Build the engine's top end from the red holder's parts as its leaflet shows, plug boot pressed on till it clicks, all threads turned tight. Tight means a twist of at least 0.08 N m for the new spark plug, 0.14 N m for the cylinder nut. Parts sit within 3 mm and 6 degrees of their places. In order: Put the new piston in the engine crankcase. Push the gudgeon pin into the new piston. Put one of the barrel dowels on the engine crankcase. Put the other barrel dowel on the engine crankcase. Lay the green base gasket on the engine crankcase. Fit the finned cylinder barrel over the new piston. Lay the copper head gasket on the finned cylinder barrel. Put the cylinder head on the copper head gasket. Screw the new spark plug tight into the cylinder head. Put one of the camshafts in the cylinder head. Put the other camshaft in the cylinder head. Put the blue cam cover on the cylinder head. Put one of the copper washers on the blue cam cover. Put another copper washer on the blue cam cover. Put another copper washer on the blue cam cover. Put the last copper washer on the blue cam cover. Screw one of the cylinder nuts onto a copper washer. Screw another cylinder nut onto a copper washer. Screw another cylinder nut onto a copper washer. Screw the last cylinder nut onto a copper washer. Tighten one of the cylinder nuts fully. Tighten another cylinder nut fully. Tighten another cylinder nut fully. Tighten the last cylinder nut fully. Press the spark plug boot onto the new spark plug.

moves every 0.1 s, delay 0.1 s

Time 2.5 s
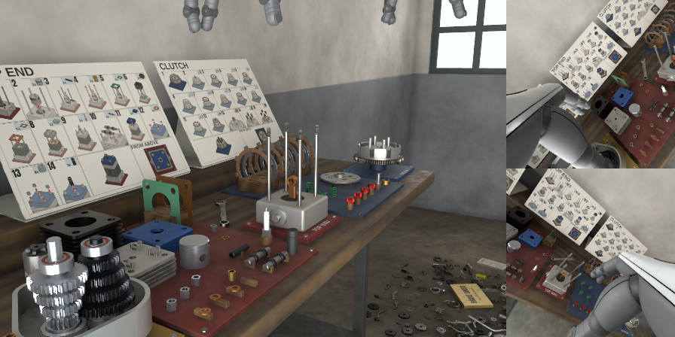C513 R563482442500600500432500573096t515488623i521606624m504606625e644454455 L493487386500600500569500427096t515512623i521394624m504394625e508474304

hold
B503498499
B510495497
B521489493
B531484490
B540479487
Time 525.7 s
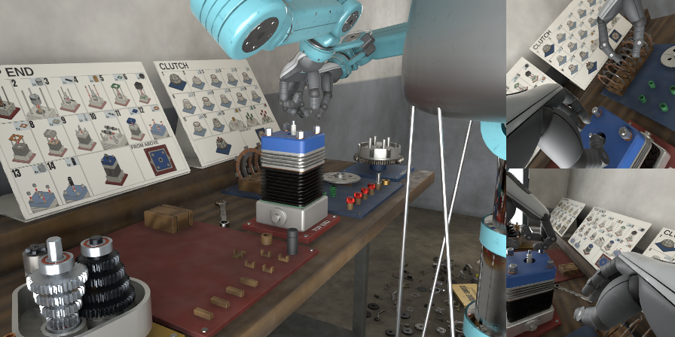C513 R531529524486586451402481495021t515529625i521565625m504565625e611476505 L522528484501600501571500429013t518472607i517434608m507456574e497486406

L518507502500468501500
L517511503500470501500e537513524
L511516502499480500500
L504519501499491500500
L500513499500497500500
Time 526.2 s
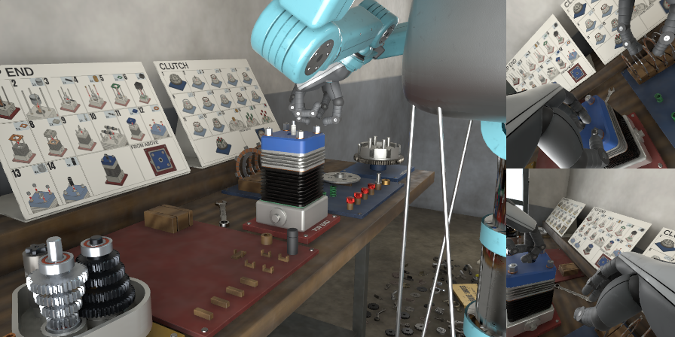C513 R531529524486586451402481495021t515529625i521565625m504565625e611476505 L529535485500600500594500466013t518472607i517434608m507456574e513493415

hold
L500500500
hold
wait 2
Lt500495499i501505500
hold
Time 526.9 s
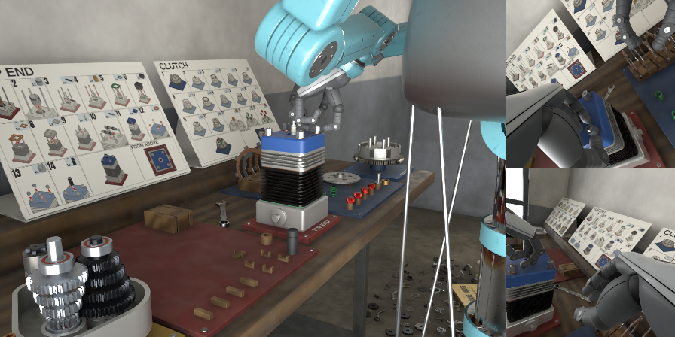C513 R531529524486586451402481495021t515529625i521565625m504565625e611476505 L529536485500600500594500466011t518472607i517434608m507456574e513493414

Lt500496500i501505500
Lt500498500i501505500
Li500505500
Lt500498500i500505500
Lt500497500i499500500
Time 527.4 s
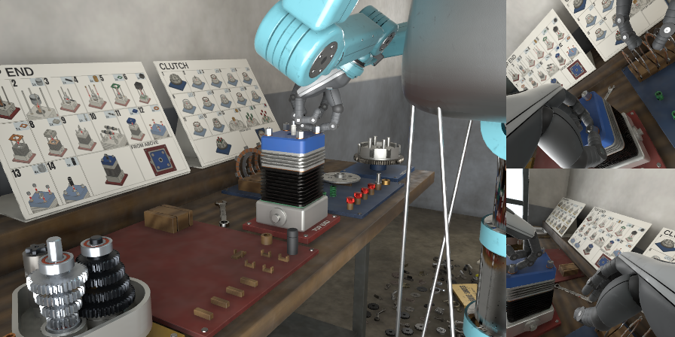C513 R531529524486586451402481495021t515529625i521565625m504565625e611476505 L529536485500600500594500466003t518467607i518442608m507456574e513493414

L500500500500502500500t500496498i501505497m500500499
L500500500500507500500t501486492i503515491m500500497
L500500500500513500500t503477484i505523483
L500500500500516500500t504475482i506525480m500500497
L500500501500515500500t504473481i506526479m500500497
L500500501500510500500m500500497
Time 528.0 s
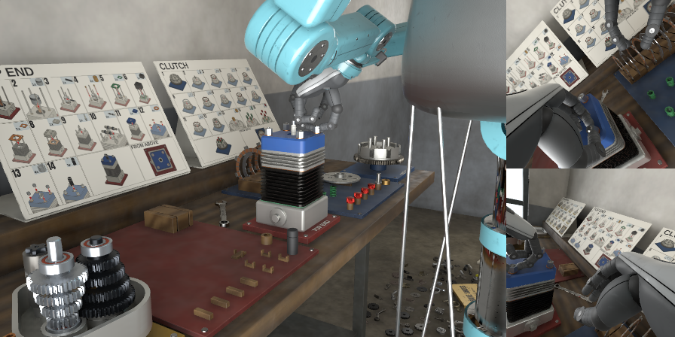C513 R531529524486586451402481495021t515529625i521565625m504565625e611476505 L529536485500600500586500449002t519466606i519442608m507456571e508492411

Lm500500497
Lm500500497
hold
L500501500500501500500t503474480m500500497
L500501501500508500500
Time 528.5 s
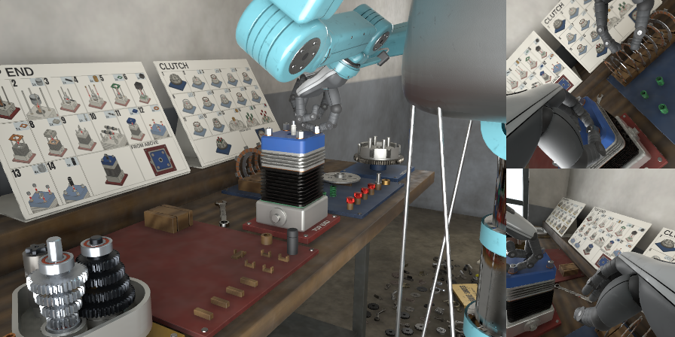C513 R531529524486586451402481495021t515529625i521565625m504565625e611476505 L529536485500600500582500443001t519465607i518442609m507456567e507491410

L500501501500517500500m500500497e484492494
L500501501500521500500
L500501501500522500500
L500501501500522500500m500499499
L500501501500521500500
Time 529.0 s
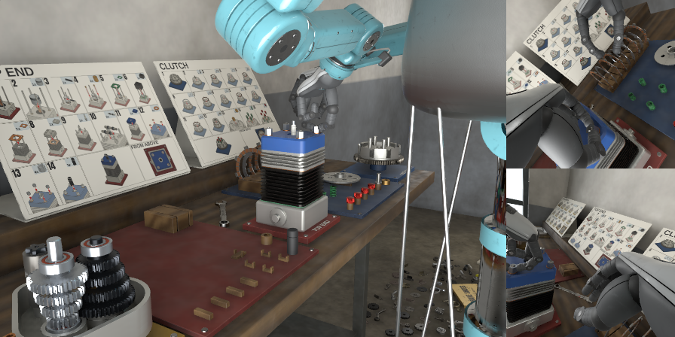C513 R531529524486586451402481495021t515529625i521565625m504565625e611476505 L529536485500600501560500420001t519465607i518442609m507456563e498487406

L500501501500513500500
hold
hold
L500501501500509500500
L500501501500518500500e486488496
